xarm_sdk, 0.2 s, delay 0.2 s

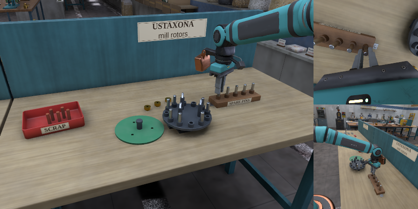R 575 -337 866, 0 0 -100, 11 99 0, 16. Base. Camera 225 545 1294, 53 -70 -48, -79 -61 0
arm.set_servo_cartesian([574.6, -337.5, 865.8, 179.9, 0.1, 173.6])
arm.set_gripper_position(125)
base.move(0.0, 0.0, 0.0)

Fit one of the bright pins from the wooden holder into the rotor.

arm.set_servo_cartesian([574.6, -337.2, 878.2, 179.8, 0.0, 173.1])
arm.set_gripper_position(3)
base.move(-0.1, 0.0, 0.0)
